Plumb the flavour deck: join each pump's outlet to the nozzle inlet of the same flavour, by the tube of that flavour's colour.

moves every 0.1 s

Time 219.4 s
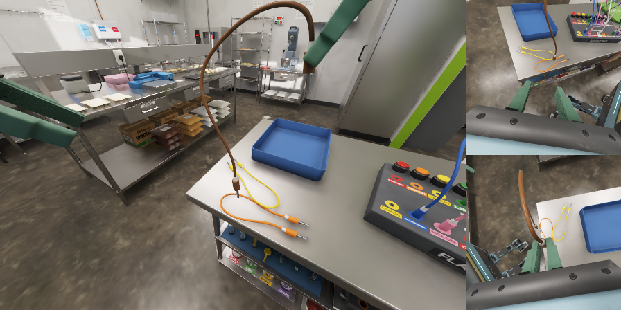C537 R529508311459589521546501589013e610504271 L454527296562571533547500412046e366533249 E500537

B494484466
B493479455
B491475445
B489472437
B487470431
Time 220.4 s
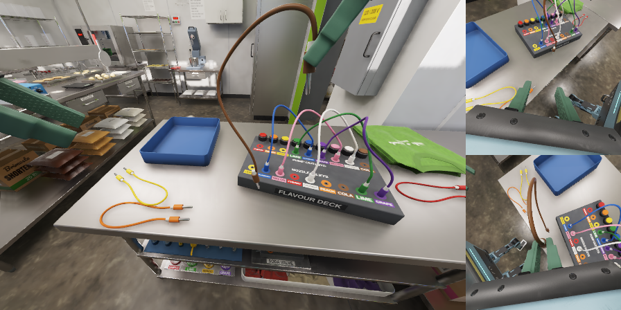C537 R529508311459589521546501589013e608504271 L454527296562571533547500412046e365532248 E500537

B489472437
B490476445
B492480455
B494485466
B496491478
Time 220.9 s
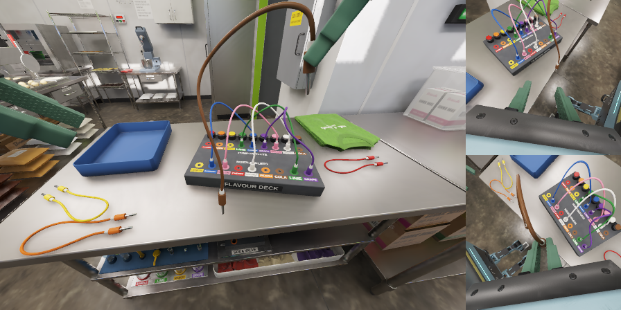C537 R529508311459589521546501589013e610504271 L454527296562571533547500412046e366533250 E500537

B499496490
hold
hold
hold
hold
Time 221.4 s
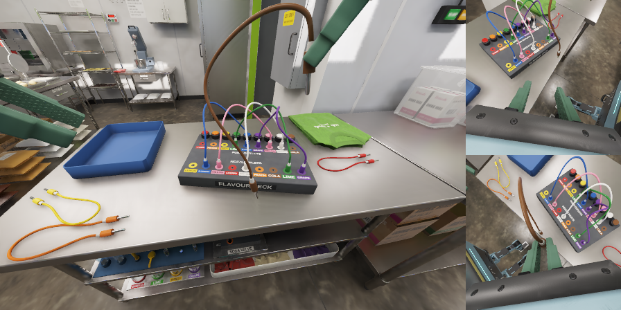C537 R529508311459589520546501589013e609504272 L454527296562571533547500412046e365533248 E500537

hold
hold
hold
hold
hold
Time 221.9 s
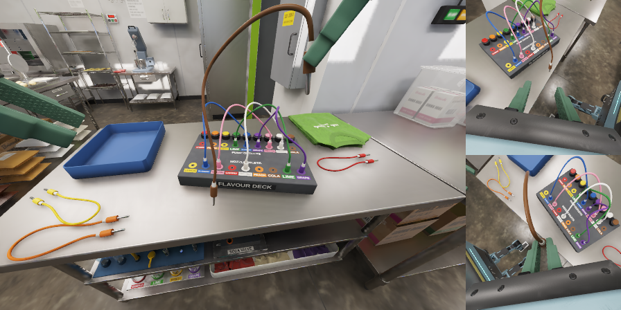C537 R529508311459589521546501589013e609504272 L454527296562571533547500412046e365533248 E500537

hold
hold
hold
hold
hold
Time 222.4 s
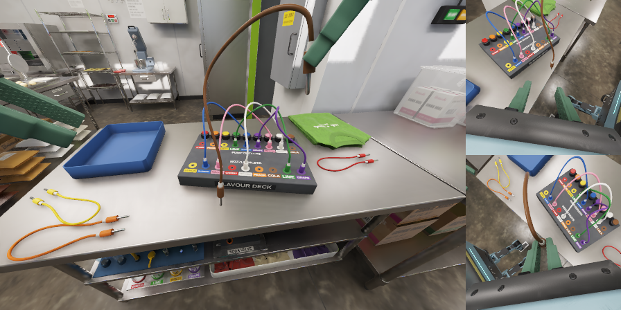C537 R529508311459589521546501589013e609504272 L454527296562571533547500412046e365533248 E500537

hold
hold
hold
hold
hold
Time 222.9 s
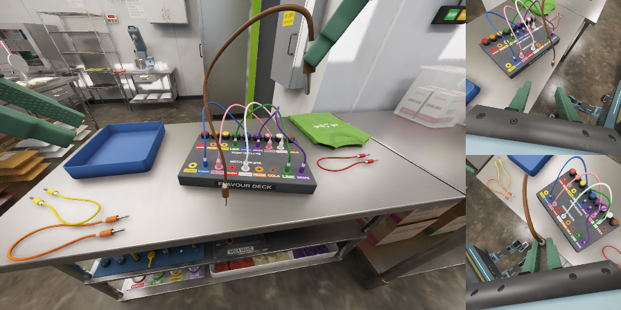C537 R529508311459589521546501589013e609504272 L454527296562571533547500412046e365533248 E500537

hold
hold
hold
hold
hold
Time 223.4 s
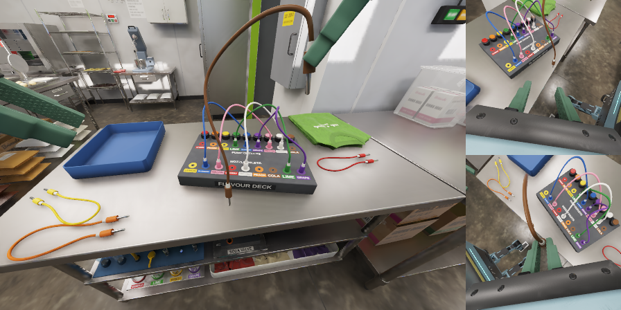C537 R529508311459589521546501589013e609504272 L454527296562571533547500412046e365533248 E500537

hold
hold
hold
hold
hold
